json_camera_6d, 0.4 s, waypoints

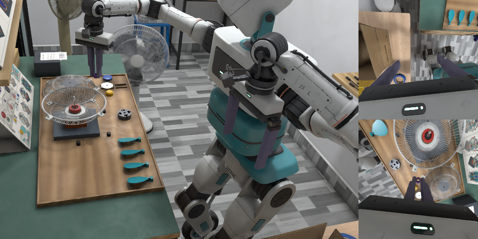R -320 -177 1402, -9 81 58, -96 -23 17, 16. L 159 65 903, -10 81 58, -45 -56 70, 128. Base. Camera 865, 10 -81 -58
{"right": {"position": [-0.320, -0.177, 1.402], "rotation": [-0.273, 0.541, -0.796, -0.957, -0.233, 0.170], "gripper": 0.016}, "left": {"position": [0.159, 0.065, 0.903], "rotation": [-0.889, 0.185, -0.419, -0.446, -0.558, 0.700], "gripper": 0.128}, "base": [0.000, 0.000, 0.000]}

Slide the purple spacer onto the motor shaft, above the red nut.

{"right": {"position": [-0.360, -0.139, 1.280], "rotation": [-0.245, 0.548, -0.800, -0.965, -0.219, 0.146], "gripper": 0.000}, "left": {"position": [0.159, 0.065, 0.903], "rotation": [-0.889, 0.185, -0.419, -0.446, -0.558, 0.700], "gripper": 0.128}, "base": [0.000, 0.000, 0.000]}
